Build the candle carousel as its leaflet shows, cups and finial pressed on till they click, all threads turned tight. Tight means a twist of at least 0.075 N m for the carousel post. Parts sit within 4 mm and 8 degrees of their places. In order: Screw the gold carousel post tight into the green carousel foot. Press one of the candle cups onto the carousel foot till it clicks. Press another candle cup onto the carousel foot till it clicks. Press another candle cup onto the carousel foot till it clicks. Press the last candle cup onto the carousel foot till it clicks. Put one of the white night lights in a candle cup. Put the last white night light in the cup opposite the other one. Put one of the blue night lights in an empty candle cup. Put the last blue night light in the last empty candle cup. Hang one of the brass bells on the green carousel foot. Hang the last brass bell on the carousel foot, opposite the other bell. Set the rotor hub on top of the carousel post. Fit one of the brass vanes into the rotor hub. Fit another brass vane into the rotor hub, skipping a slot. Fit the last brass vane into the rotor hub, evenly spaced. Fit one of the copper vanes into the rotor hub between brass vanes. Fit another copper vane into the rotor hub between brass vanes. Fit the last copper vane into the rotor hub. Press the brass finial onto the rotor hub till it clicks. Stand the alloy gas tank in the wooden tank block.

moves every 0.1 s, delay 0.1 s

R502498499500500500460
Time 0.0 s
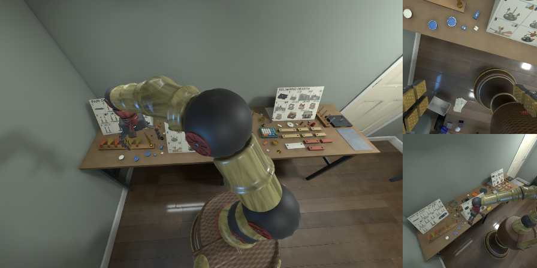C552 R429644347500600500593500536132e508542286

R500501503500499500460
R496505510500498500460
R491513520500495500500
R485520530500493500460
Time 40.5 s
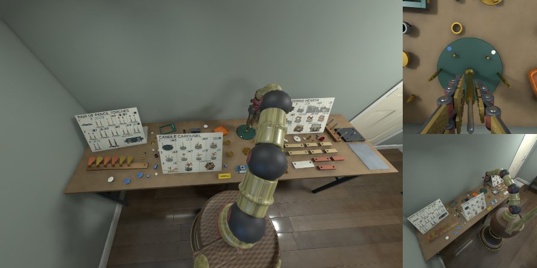C552 R599705436500600501403500476017e569585348

R499498499501444499500
R499497499500444500500
R499498498500444500500
R500499498500444500500
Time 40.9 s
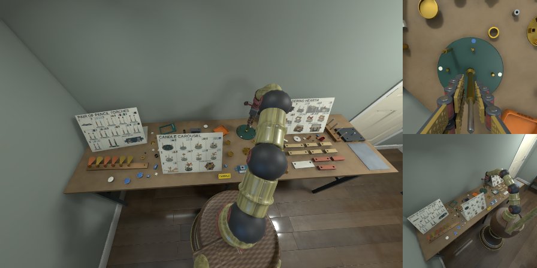C552 R599705436500600501450501413017e569585348

R500498498500444500500
R500497499500444500500
R499498499501443499500
R499498499501443499500
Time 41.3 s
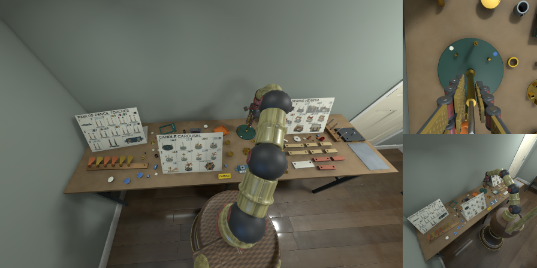C552 R599705436500600501529501404017e569585348

R499498498500444500500
R499498498500444500500
R500498499500444500500
R500498499501444499500
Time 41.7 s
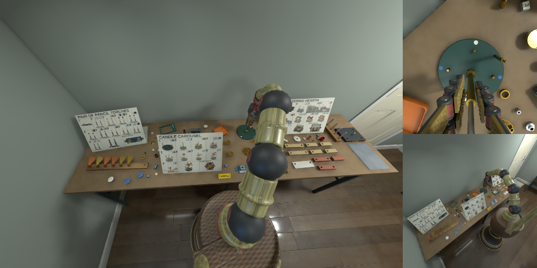C552 R599705436500600501590501456017e569585348

R500498498501444499500
R499498498500444499500
R499497498500444500500
R499498499500444500500
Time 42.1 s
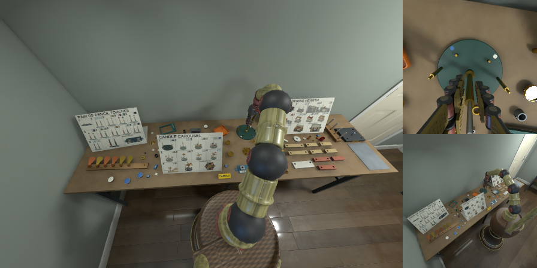C552 R599705436500600501594500534017e569585348

R500498499500444500500
R499498498501444499500
R499498498501444499500
R499497498500444499500
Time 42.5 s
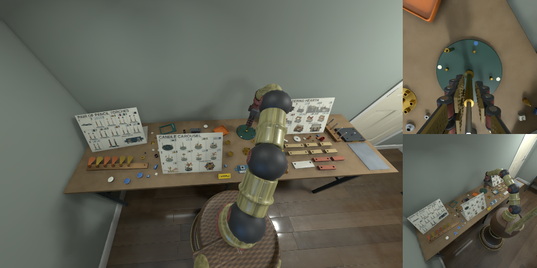C552 R599705436500600501540499592017e569585348

R500498499500444500500
R500499499500444500500
R500499499501444500500
R499497499501443500500
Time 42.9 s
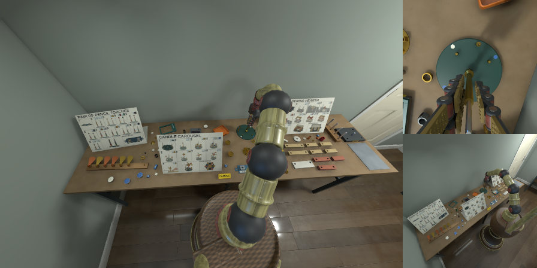C552 R599705436500600501461499592017e569585348

R499497498501454499500
R500497498500475499500
hold
hold
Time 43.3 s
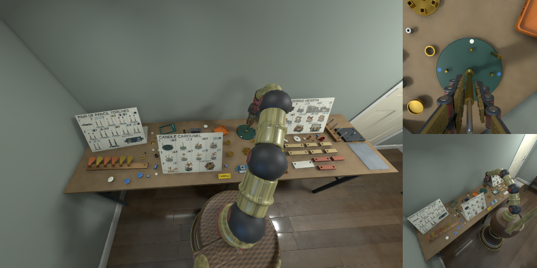C552 R600705436500600501420499559017e569585348

R499499499500501500482
hold
hold
hold
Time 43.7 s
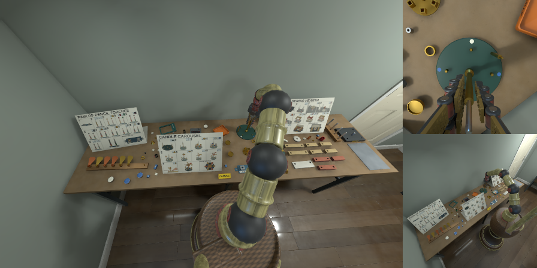C552 R599705436500600501420500560015e569585348

hold
hold
hold
hold
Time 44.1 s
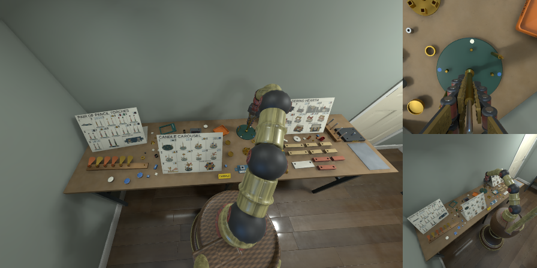C552 R599705436500600501420500560010e569585348

R499497499501510500500
R499497499501531501500
R499497499500549501500
R499497499500556501500
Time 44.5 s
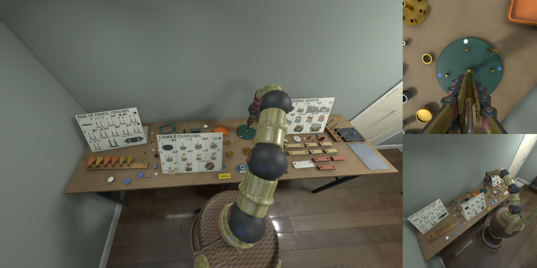C552 R599705436500600501440499580010e569585348

R498497499500556500500
R498497499500556500500
R498497499500557501500
R498497499500557501500
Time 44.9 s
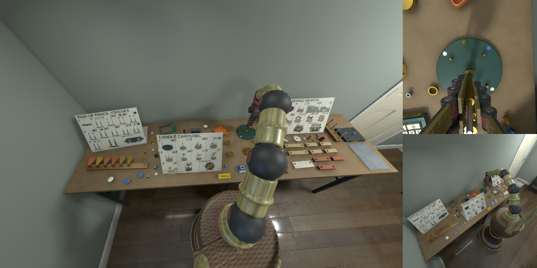C552 R599705436500600501516499599010e568585348

R498497499500557501500
R498497500500557501500
R498497500500557501500
R498497500500557501500
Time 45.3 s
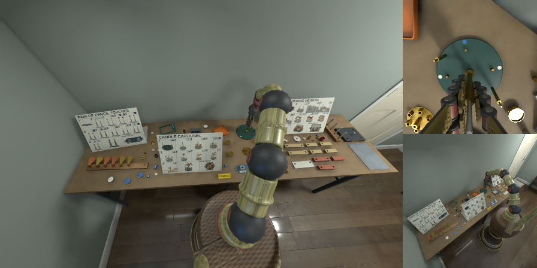C552 R599705436500600501583500555009e568585348

R498497500501557500500
R498497501501556500500
R498497501501556501500
R498497501501557501500
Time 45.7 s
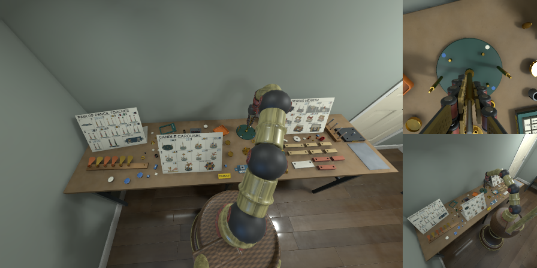C552 R599705436500600500598500478009e568585349

R499498501501557501500
R499498501501557501500
R499498501501557500500
R499498501501557500500
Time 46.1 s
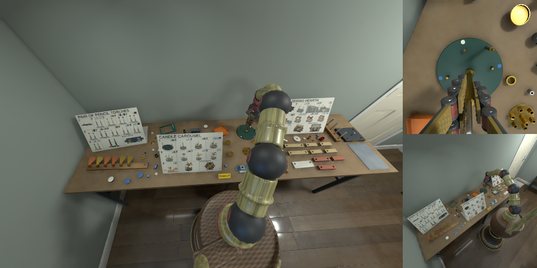C552 R599705436500600500551500414009e569585349

R499498501501557500500
R500498501501557500500
R500498501501556500500
R500498500501556500500
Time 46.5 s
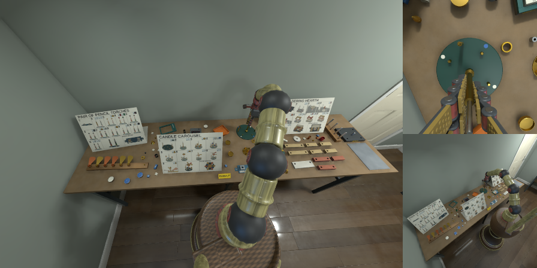C552 R599705436500600500472500404009e569585349

R500498500501557500500
R500498500501557500500
R500498500501557500500
R500498500501557500500
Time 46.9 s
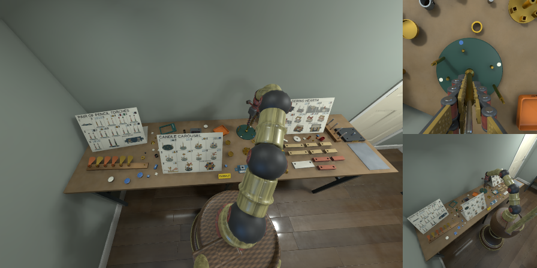C552 R599706436500600501411500454009e569585349

R500498500501547500500
R500498499501525500500
hold
hold
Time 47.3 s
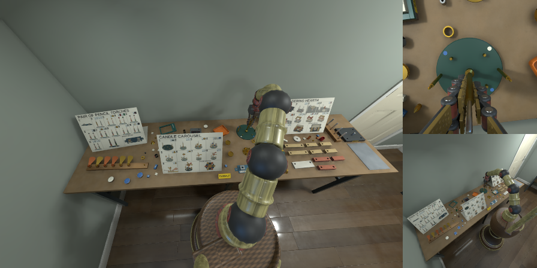C552 R599706436500600501400500504009e569585349

R500498499500500500510
R500498499500500500508
hold
hold
hold
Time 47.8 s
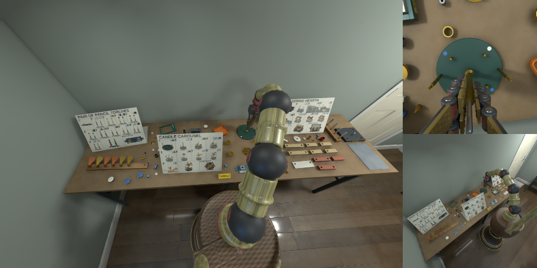C552 R599706436500600501400500505010e569585349

hold
R499497498500498500500
R499497498501481500500
R499498499501460500500
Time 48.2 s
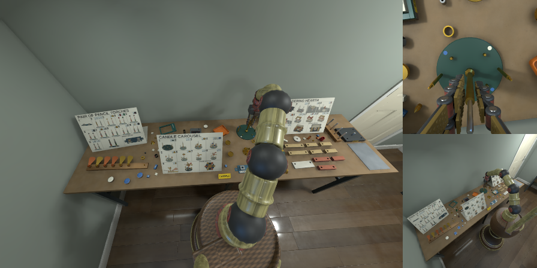C552 R599706436500600501400500504017e569585348

R500498498500448500500
R500498499500445499500
R500498499500445499500
R499498498500445500500
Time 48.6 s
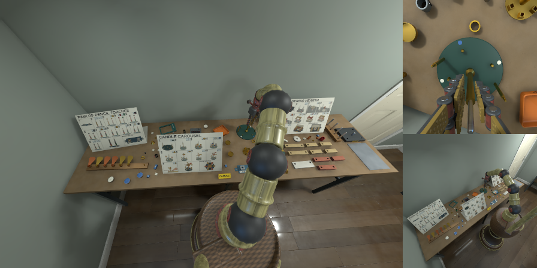C552 R600705436500600501419501441017e569585348

R499498498500445500500
R499498499501445500500
R499498499500445500500
R499498498500445499500
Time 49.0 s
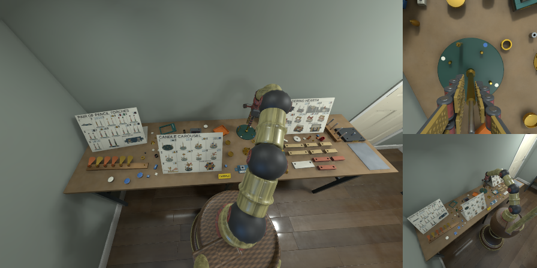C552 R599705436500600501485501401017e569585348

R500498498500445499500
R499498498501445500500
R499498499500446500500
R500498499500446500500
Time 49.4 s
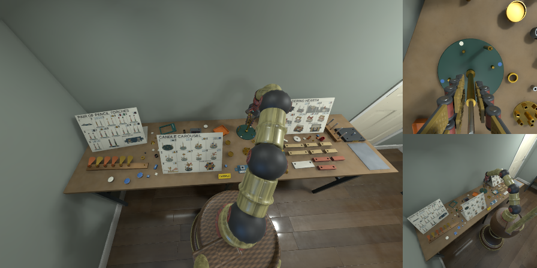C552 R599705436500600501561501420017e569585348

R500498499500445500500
R500498498501445500500
R499498498501445499500
R499497498501445499500
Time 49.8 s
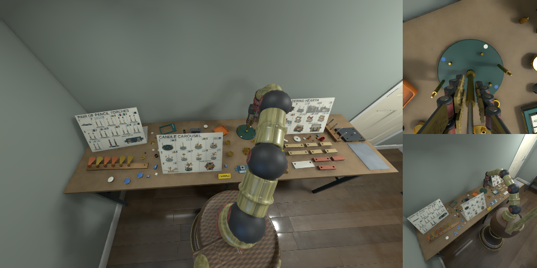C552 R599706436499600501599501487017e569585348

R499498499500445499500
R500498499500445499500
R500498499500445500500
R499498498500445500500
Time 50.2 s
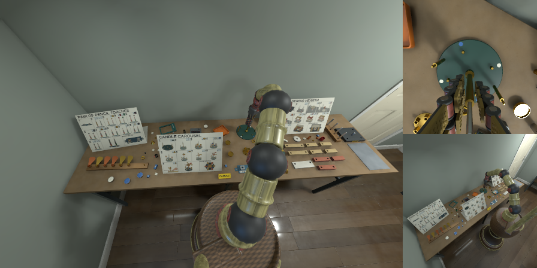C552 R599706436500600501579499562017e569585348

R499498498501446499500
R499498498501446499500
R500497499500445500500
R500498499500447500500
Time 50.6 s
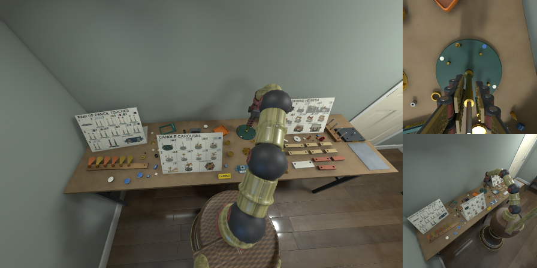C552 R599705436500600502511498599017e569585348

R500498499500465500500
R499498498500486500500
hold
R499498498501500500482
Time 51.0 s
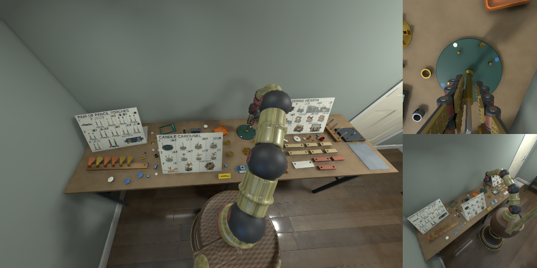C552 R599705436499600501461499592017e569585348

hold
hold
hold
hold
